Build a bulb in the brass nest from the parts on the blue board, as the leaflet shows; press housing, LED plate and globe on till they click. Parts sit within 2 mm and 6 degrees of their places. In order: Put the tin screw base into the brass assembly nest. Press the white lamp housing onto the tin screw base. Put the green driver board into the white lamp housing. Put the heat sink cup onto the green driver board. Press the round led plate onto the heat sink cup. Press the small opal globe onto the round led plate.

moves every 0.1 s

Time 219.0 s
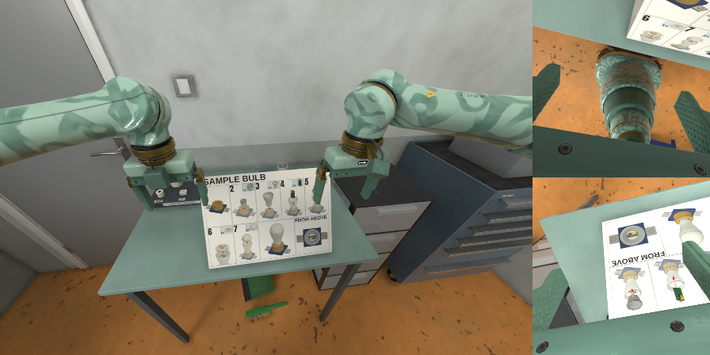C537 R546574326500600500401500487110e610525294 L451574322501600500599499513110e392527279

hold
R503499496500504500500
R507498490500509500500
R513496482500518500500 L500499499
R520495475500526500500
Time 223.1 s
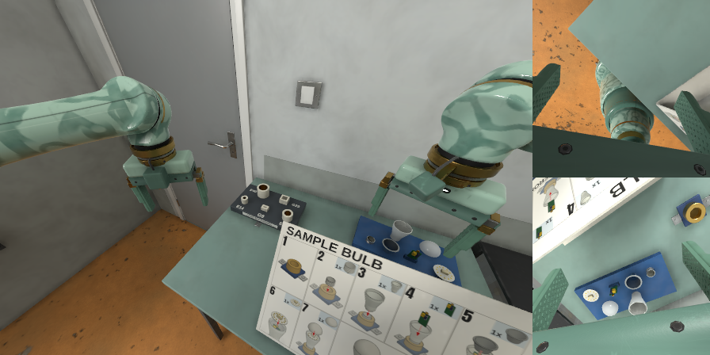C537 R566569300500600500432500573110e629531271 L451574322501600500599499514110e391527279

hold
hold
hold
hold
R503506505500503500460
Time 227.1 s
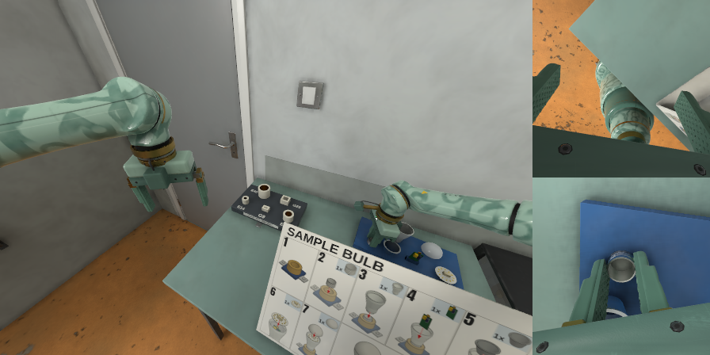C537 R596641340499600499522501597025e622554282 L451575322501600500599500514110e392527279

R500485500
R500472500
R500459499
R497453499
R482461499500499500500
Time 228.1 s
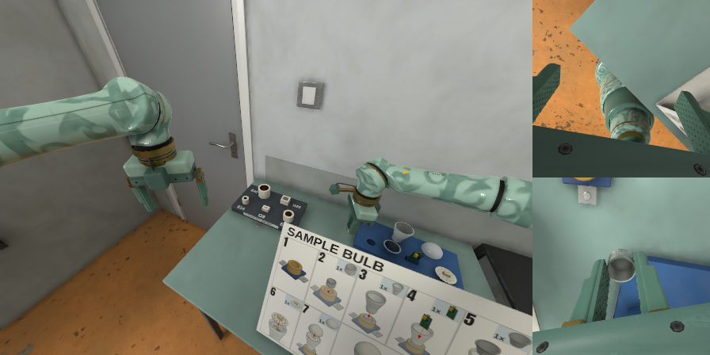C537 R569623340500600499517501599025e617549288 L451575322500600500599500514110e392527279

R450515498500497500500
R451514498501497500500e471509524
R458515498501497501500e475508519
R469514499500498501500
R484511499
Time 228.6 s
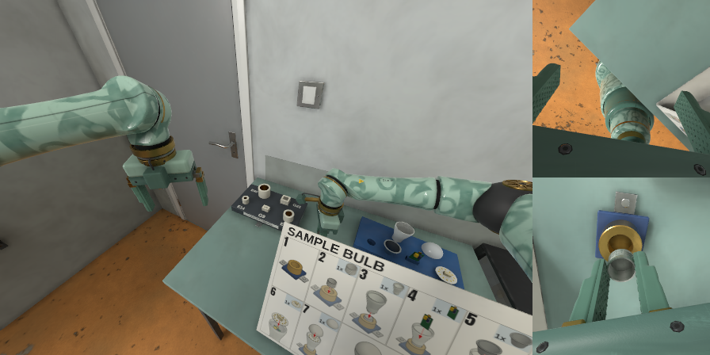C537 R547631340500600499513501599025e603554300 L451574322500600500599500514110e392527279

R495507500
hold
hold
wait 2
R500500499
R500502499501499500500
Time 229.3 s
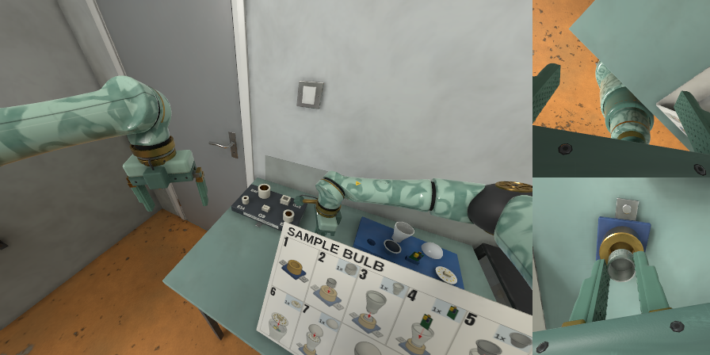C537 R546632340500600499513501599025e602555300 L451574322501600500599499514110e392527279

R500504499
R500505499500499500500
R500505500
R500505500
R500505499
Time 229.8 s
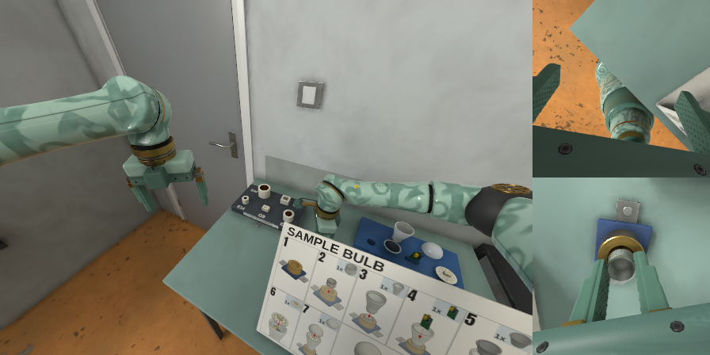C537 R546635340500600500511500599025e602557300 L451574322501600500599499514110e392527279

R500504499
R500502499
R500502500
R500503500
R500504500
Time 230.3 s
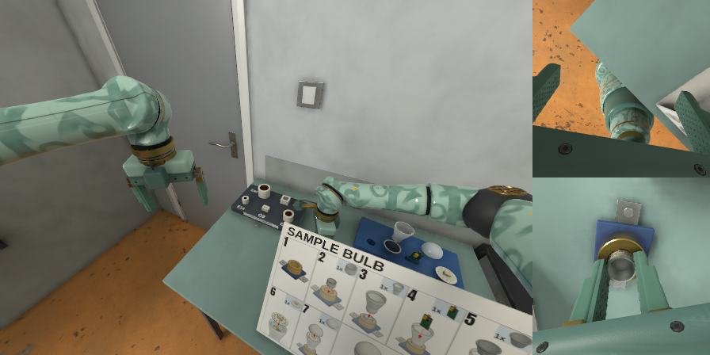C537 R546637340500600500511500599025e601558300 L451574322501600500599499514110e392527279

R500505500
R500504499
hold
hold
R500500499500500500513
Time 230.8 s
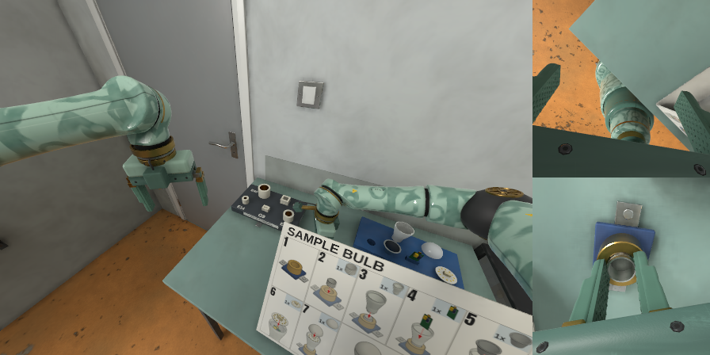C537 R546639340500600500511500599025e601559300 L451574322501600500599499514110e392527279

hold
hold
R500500500
R500498500
R500492500
R501482500
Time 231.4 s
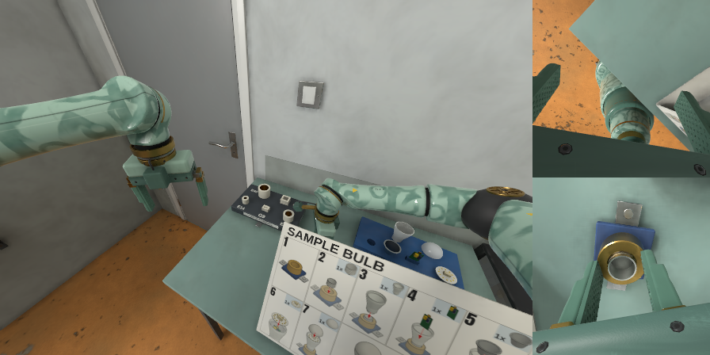C537 R546637340500600500511500599038e601558300 L451574322501600500599500514110e392527279

R501467500
R507458499500501500480
R524463501499505500500
R540474502499508500500
R549486503500509500500
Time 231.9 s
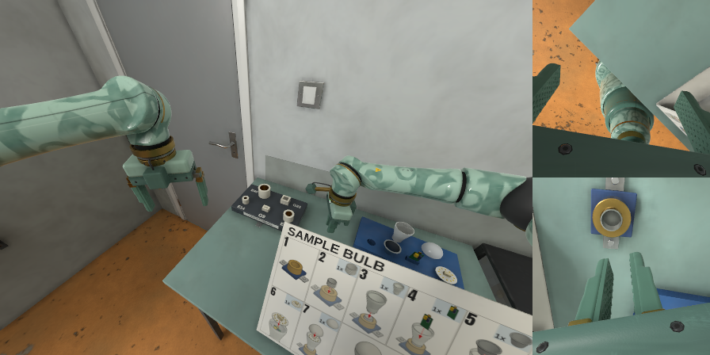C537 R556620340500600500518500598018e610548295 L451574322501600500599499514110e392527279

R551495503500510500500
R552498503500510499500
R552498503500510499500
R552498503500510500500
R553499503500510500500
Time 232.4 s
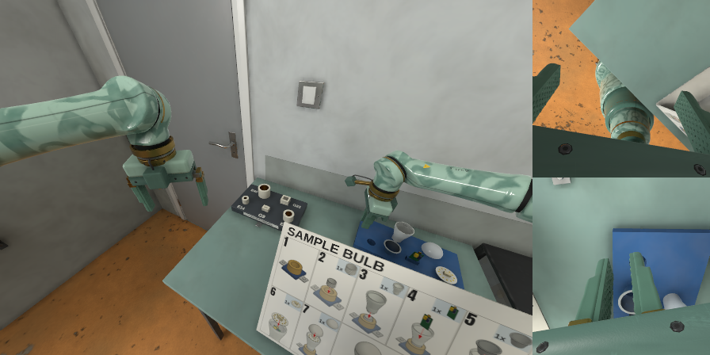C537 R585618342499600500536500593018e623547282 L451574322501600500599499514110e392527279

R553499503500510500500
R552498504500510499500
R552498504500510499500
R548499503500509500500
R537499502500507500500
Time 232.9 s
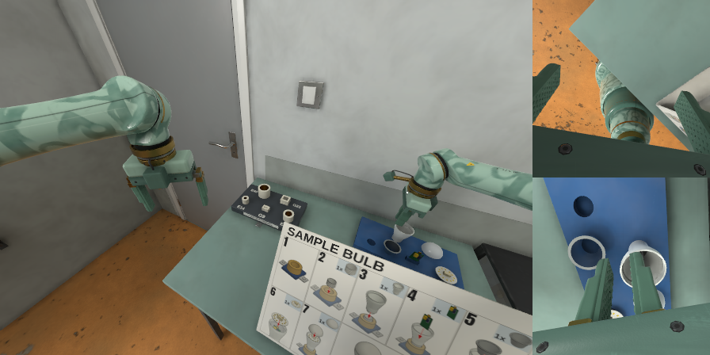C537 R614617344499600500553500585018e628546275 L451574322501600500599499514110e392527279

R524499501500505499500
R511499500
hold
hold
hold
hold
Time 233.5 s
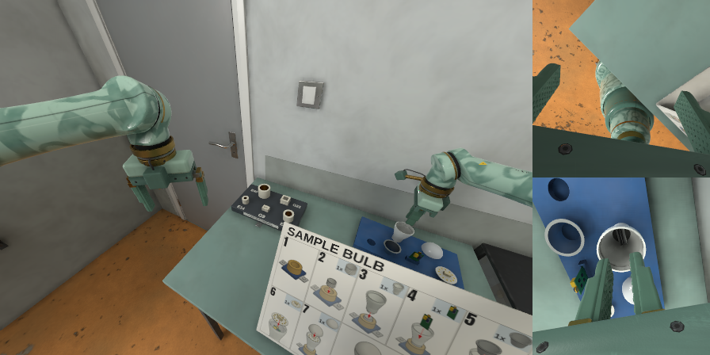C537 R620617344500600500557500582018e628546274 L451574322501600500599500514110e392527279

R500508500
R501517499
R501523499
R500523499
R500515499
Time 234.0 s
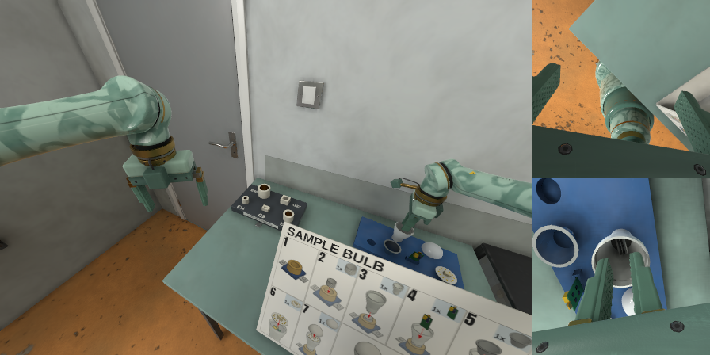C537 R620626344500600500556500583018e627549275 L451574322501600500599500513110e392527279

R500506499500500500513
hold
hold
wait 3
R500498500
R500487500
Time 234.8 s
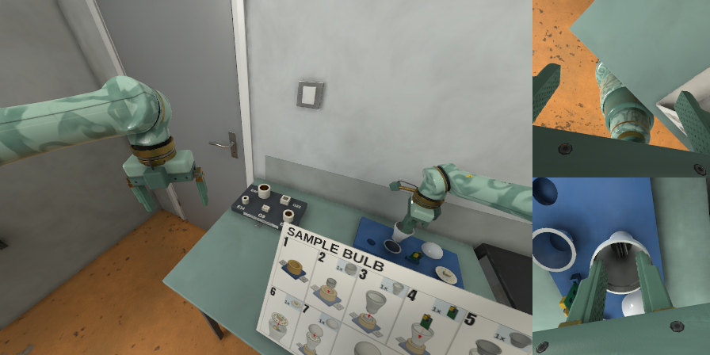C537 R620628343500600500556500583029e627549276 L451574322501600500599500514110e392527279

R499475499
R493466498
R484464498
R469474498500498500500
R457488498e496494507
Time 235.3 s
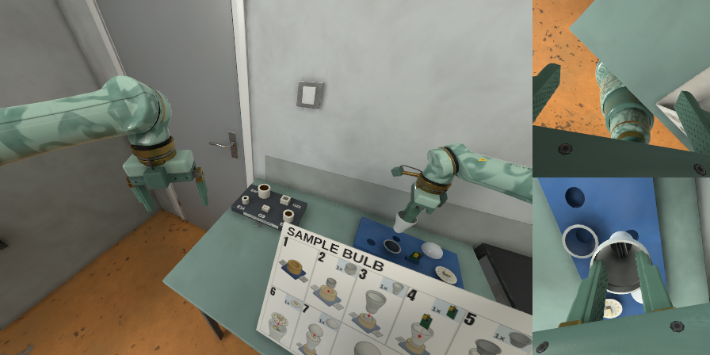C537 R613612343500600500555500583028e628545274 L451574322500600500599500514110e392527280

R451496497500498500500
R450500496500498500500
R450501496499498501500
R451500497499498501500
R451501496500497500500
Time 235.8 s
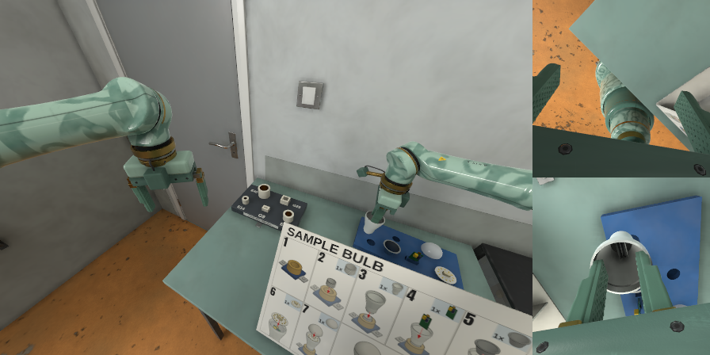C537 R586612342500600500552500585028e623545282 L451575322500600500599500514110e392527279

R450501496500497500500
R450500496
R451500497500498501500
R451501497500497501500
R453503496500498500500
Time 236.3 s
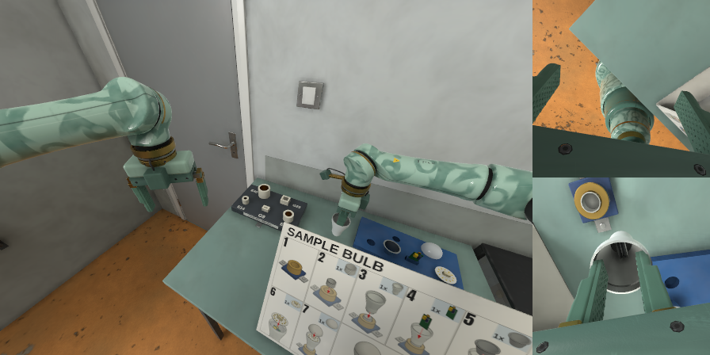C537 R558613341500600500548500588028e612547294 L451575322500600500599500514110e392527279

R463509497500499500500
R476514498
R489512499500499501500
R497506499
hold
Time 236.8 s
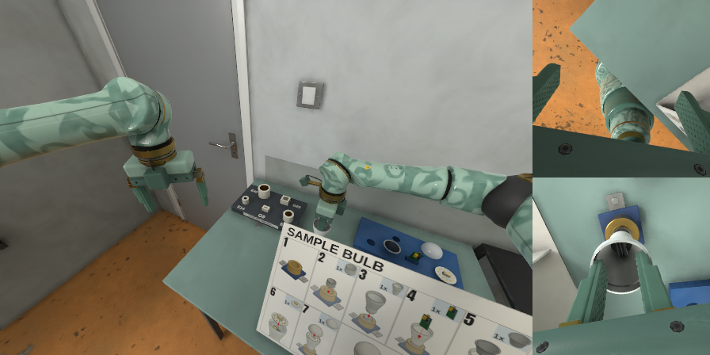C537 R546618340500600500547500588028e604551299 L451575322500600500599500513110e392527279

hold
hold
hold
R501503500
R501507501
R500507501
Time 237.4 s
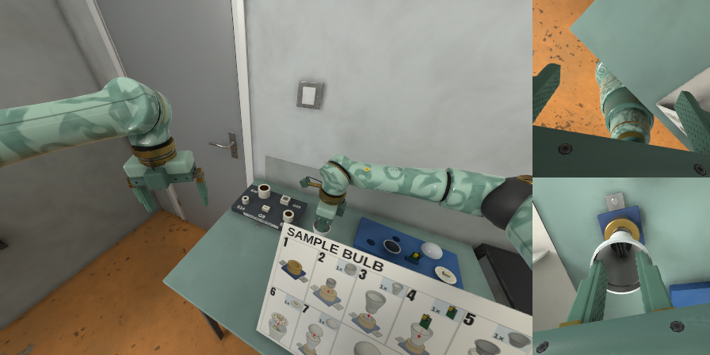C537 R546620340500600500547500588028e604552299 L451575322501600500599499514110e392527279

R500506500
R500505499
R500504499
hold
R500501500
